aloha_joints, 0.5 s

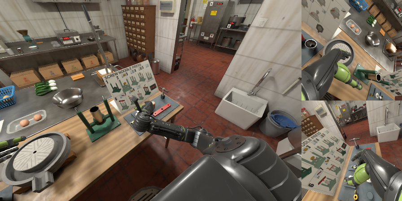R joints 24 31 -43 121 -24 -101 139, 515 -232 142, 83 10 -55, 11 -99 -2, 41, tips 15 8 124, 15 86 126, 6 43 74, -10 40 66, -22 39 59. L joints 21 55 1 129 59 -83 118, 470 258 269, 44 -77 -46, -57 -64 51, 96, tips 15 12 123, 21 -106 124, 4 -106 125, -13 -107 122, -28 -104 102. Torso joints 440. Base. Camera 93 -43 606, 62 -39 -68, -53 -85 0
[0.359, 0.956, 0.010, 2.255, 1.037, -1.456, 2.057, 1.00, 0.015, 0.012, 0.123, 0.021, -0.106, 0.124, 0.004, -0.106, 0.125, -0.013, -0.107, 0.122, -0.028, -0.104, 0.102, 0.414, 0.533, -0.744, 2.107, -0.416, -1.762, 2.431, 0.43, 0.015, 0.008, 0.124, 0.015, 0.086, 0.126, 0.006, 0.043, 0.074, -0.010, 0.040, 0.066, -0.022, 0.039, 0.059, 0.440, 0.000, 0.000, 0.000]

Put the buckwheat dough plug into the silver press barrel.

[0.362, 0.956, 0.008, 2.253, 1.038, -1.457, 2.057, 1.00, 0.015, 0.012, 0.123, 0.021, -0.106, 0.124, 0.004, -0.106, 0.125, -0.013, -0.107, 0.122, -0.028, -0.104, 0.102, 0.296, 0.710, -0.597, 2.027, -0.333, -1.615, 2.548, 0.43, 0.015, 0.008, 0.124, 0.015, 0.086, 0.125, 0.006, 0.043, 0.074, -0.010, 0.040, 0.065, -0.021, 0.039, 0.059, 0.439, 0.000, 0.000, 0.000]
